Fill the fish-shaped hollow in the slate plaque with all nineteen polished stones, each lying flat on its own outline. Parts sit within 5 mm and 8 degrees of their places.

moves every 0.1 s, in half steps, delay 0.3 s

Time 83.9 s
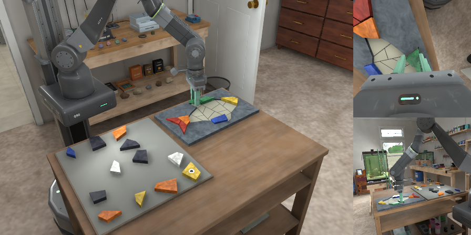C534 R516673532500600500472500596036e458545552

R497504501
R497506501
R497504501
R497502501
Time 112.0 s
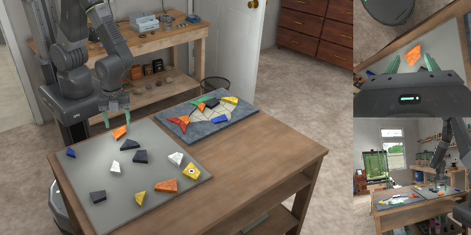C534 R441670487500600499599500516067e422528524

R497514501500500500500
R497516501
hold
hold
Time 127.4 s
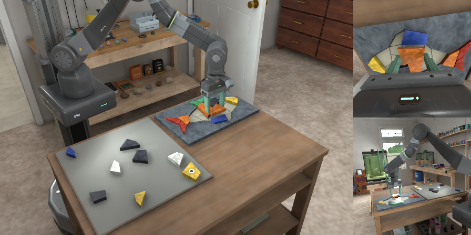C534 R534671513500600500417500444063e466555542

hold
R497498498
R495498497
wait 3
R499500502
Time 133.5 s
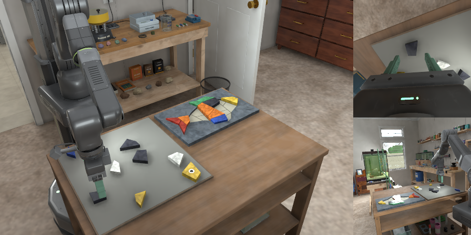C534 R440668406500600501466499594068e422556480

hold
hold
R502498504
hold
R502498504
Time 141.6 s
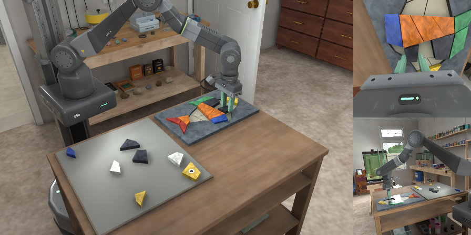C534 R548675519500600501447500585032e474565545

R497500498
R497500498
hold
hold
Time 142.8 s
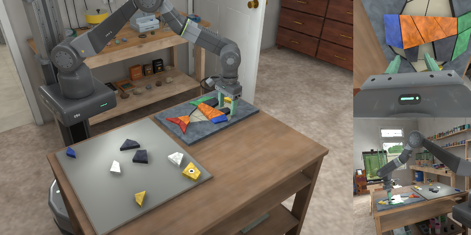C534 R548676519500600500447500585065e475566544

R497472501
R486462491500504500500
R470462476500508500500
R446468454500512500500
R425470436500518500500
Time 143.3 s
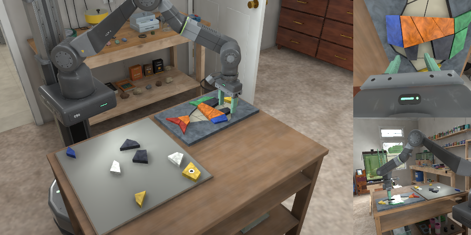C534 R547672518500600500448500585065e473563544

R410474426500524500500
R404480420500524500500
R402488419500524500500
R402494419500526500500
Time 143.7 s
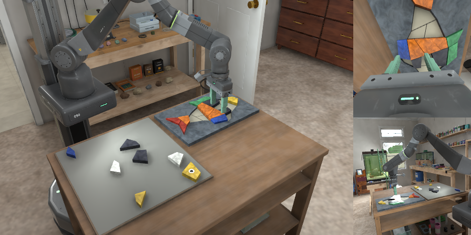C534 R535666507501600500457500590065e466556540

R402496419499526502500
R400498418499524502500
R403498417500524500500
R403498417500524500500
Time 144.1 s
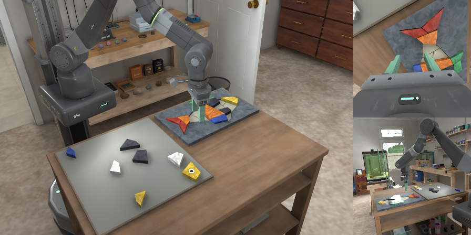C534 R514664490501600500475500597065e455547531

R402500419499524502500
R402504419499526502500
R404506420499526502500
R409508423500524500500
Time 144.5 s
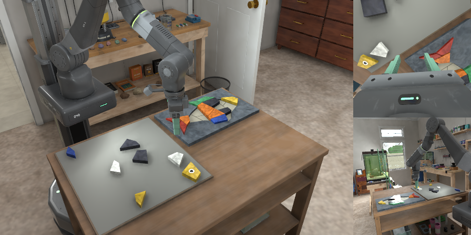C534 R490664469501600500496500600065e443542518

R425510438500518500500
R447514457499512502500
R471510479497506501500
hold
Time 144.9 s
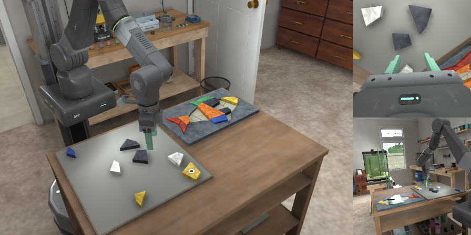C534 R471666453501600501513499599065e436542508

R499498502
hold
hold
hold
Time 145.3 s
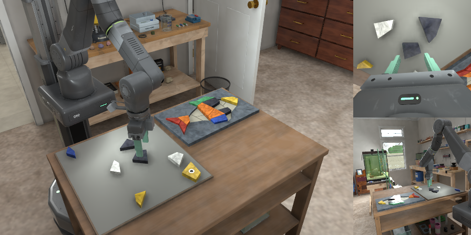C534 R468668450500600499516500599065e435542506

hold
R501500503
hold
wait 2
R497512501502502501500
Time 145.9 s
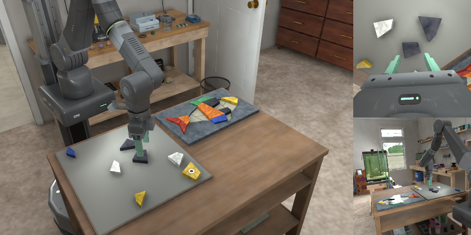C534 R468668450500600499516501599065e435543506

R497526501
R497528501
R499522502
R499518502
R499512502
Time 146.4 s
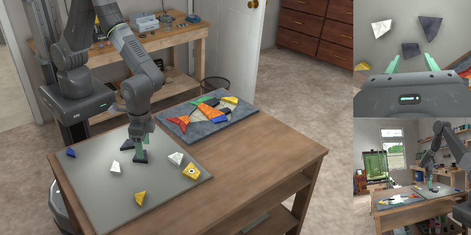C534 R468671450500600500517500599065e436544505

R499504502
R499500502
hold
hold
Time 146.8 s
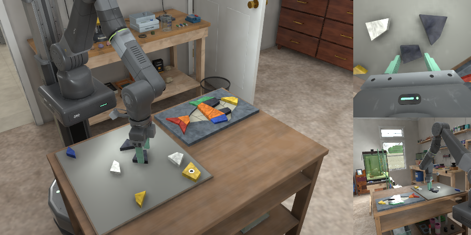C534 R468675450500600500517500599065e438547503

R499498502500502500460
R499498502500502500460
R499498502500500500460
hold
hold
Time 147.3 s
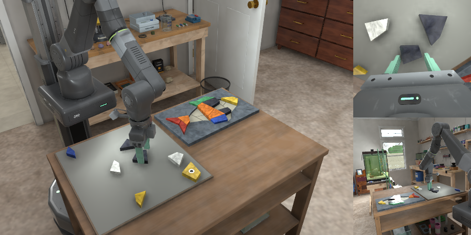C534 R468675450500600500517500598065e438547503

R498500499500500500490
R498496499500500500490
R499488502500500500490
R499480502
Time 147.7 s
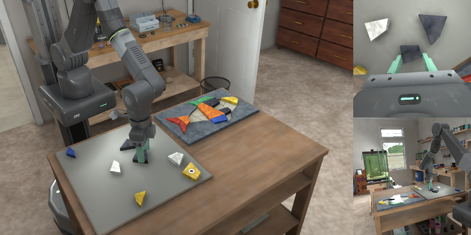C534 R468675450500600500517500599056e438547503

R499472502
R505470508500494500500
R517474522500484500500
R535478541500468500500
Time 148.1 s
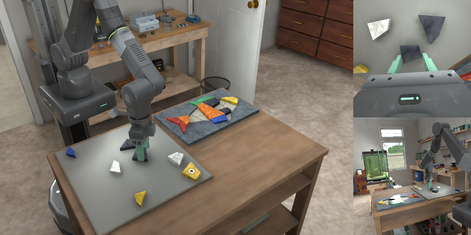C534 R468672450500600500517500599056e436545505

R556480561500450500500
R569484574501438498500
R573486582501434498500
R575488583500434500500
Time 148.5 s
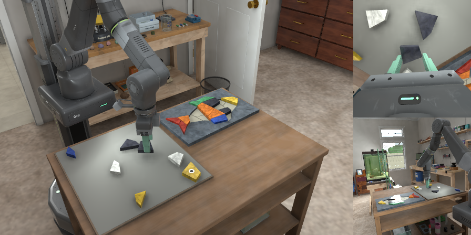C534 R476667458499600500494500600056e438542511

R575492583500432500500
R575496583501432498500
R575498583501432498500
R575496583501432498500
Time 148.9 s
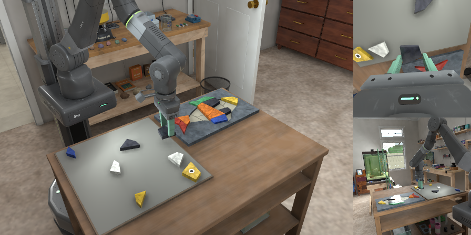C534 R492665476499600500446500584056e445541522

R574498585501432498500
R575498583501434498500
R573500582501434498500
R573502582501432498500
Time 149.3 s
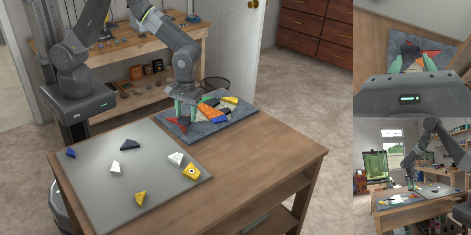C534 R509665494500600500411500546056e452543532

R573506582500432500500
R572508581500434500500
R571510578501436498500
R560512566501446498500
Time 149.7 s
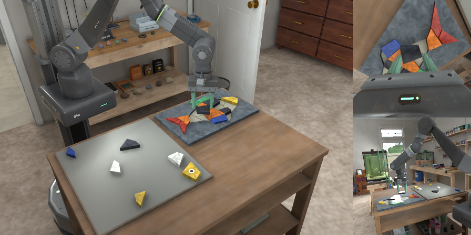C534 R524665510500600500400500503056e458547539

R541514547501460498500
R522512528501476498500
R507508511
R500504500
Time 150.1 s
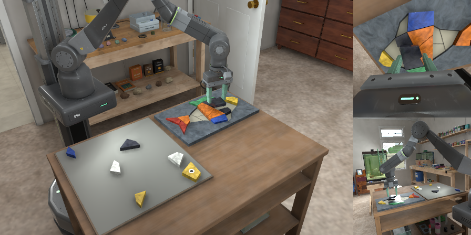C534 R539669527499600500410499457056e468556549

R497500498
R498498499498500499500
R497496501
hold
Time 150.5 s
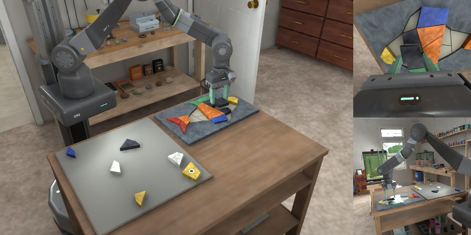C534 R540670528500600501411500453056e469557550

R496498500
R494500501
R494502501
R496502502
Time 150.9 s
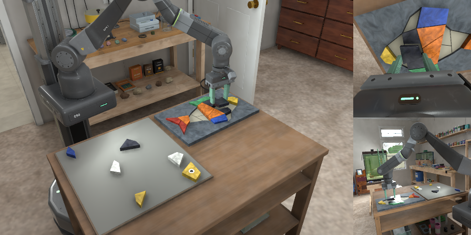C534 R540670528500600500412500453056e469557550

R497506501
R497508501
R497508501
R497508501
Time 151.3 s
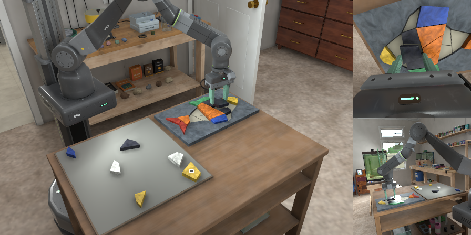C534 R540671529500600500412500453056e469557550

R497508501
R497504501
R496500500
R494498498
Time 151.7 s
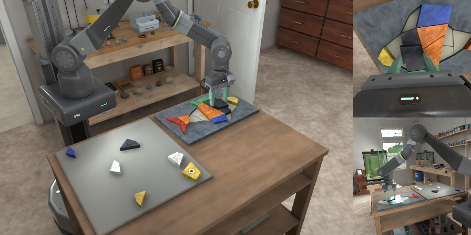C534 R540674529500600500412500453056e470558550

R495498497
R495498497
R492498497
R492496497
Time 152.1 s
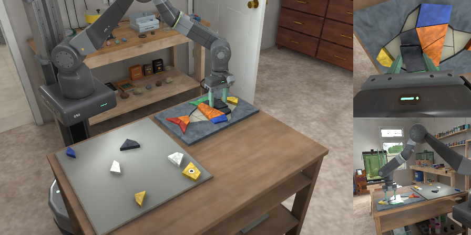C534 R540674528500600500412500453056e470558550

hold
R496498500
hold
hold
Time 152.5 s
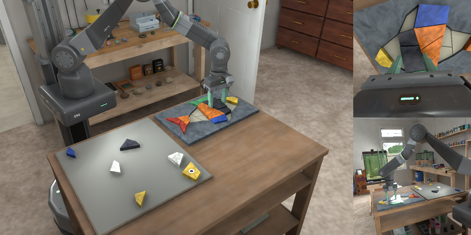C534 R539674528500600500412500453056e469558549

hold
hold
hold
R496498500
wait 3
R498498499500500500510
R498498499500500500505
hold
hold
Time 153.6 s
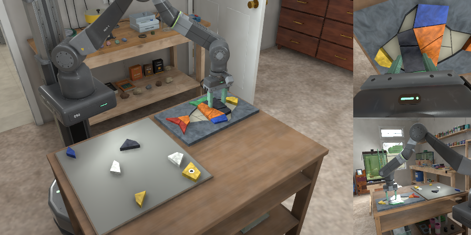C534 R538674528500600500412500453056e469557549

hold
hold
R497488501
R497474501
R491468492500504500500
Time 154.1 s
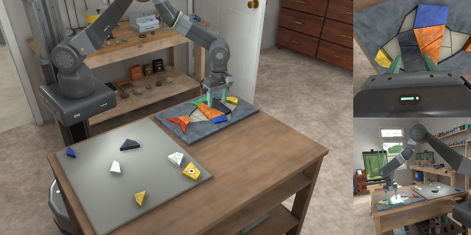C534 R538674527500600500412500453061e469558549

R481472474500510500500
R469478447500520500500
R453480421500530500500
R443482403501538498500
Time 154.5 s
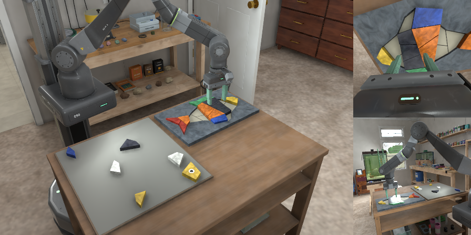C534 R537669525500600500410500456061e466554548

R437484394500540500500
R438486392500542500500
R438490392500542500500
R436492391499540502500
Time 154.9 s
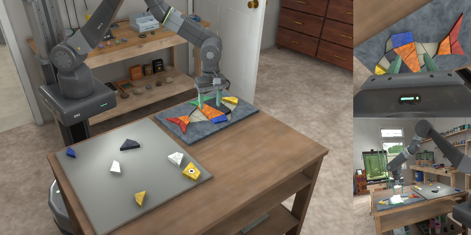C534 R526666505500600500402500481061e460549538

R436494391499540502500
R438498392500542500500
R438498392500542500500
R436498391499542502500
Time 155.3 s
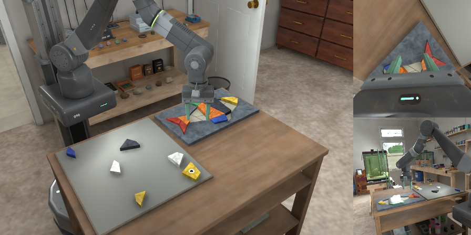C534 R513664481500600501401500513061e454548525

R435498393499542502500
R438500392498540499500
R438500392498540499500
R438500392499542502500
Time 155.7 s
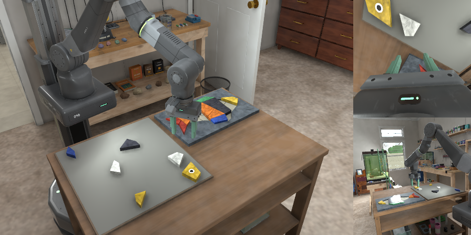C534 R501664460500600501408499540061e450549515

R438502392499542502500
R437506394500540500500
R438506392500540500500
R439506395498540499500
